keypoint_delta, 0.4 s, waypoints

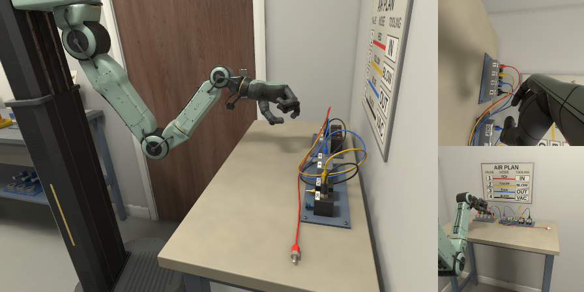R 196 288 835, 39 61 -69, 91 -15 38, 14, tips 22 33 129, 23 80 131, 8 52 89, -14 48 80. Camera 411, -4 39 92, 100 9 0

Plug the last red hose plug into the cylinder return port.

R449479351471544537482536524t500500500i501500500m500500500r500500500
